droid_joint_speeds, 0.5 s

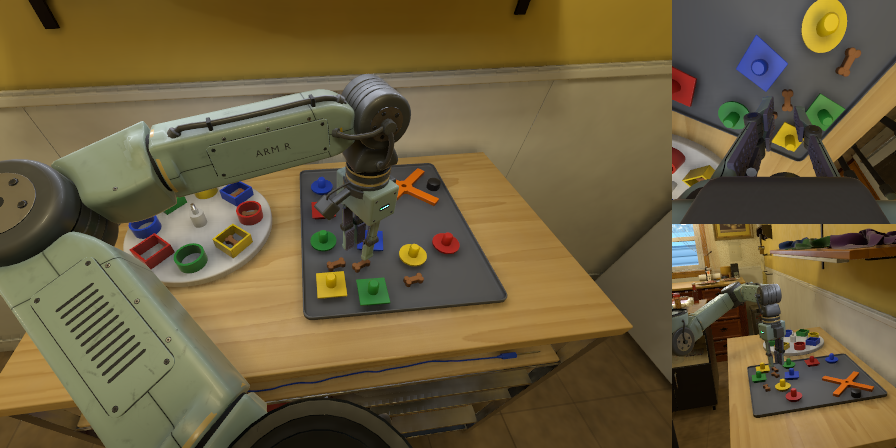R joints -50 106 73 124 -112 -94 -15, 582 -99 937, 0 1 -100, -88 -47 -1, 26. Torso joints 615. Base. Head -7 45. Camera 236 -11 1347, 70 -9 -71, -13 -99 0

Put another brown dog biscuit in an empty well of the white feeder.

[0.02, 0.00, 0.00, 0.03, 0.01, 0.01, -0.03, 0.79, 0.000, 0.000, 0.000, 0.000, 0.00, 0.00]
